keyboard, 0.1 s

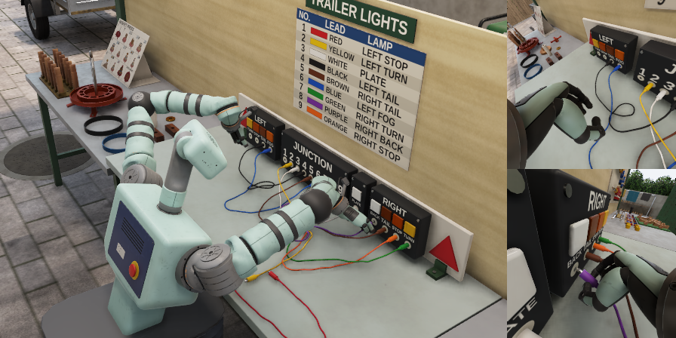R 363 1079 1490, 49 82 29, 55 -3 -84, 2, tips 17 28 90, 15 47 91, 6 38 52. L -31 926 1766, 44 90 -8, 38 -26 -89, 10, tips 14 -23 91, 15 -56 91, 5 -36 62. Base. Camera 1918, 0 50 87, 100 0 0

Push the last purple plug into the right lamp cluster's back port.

R> d1 f2 w1 x2
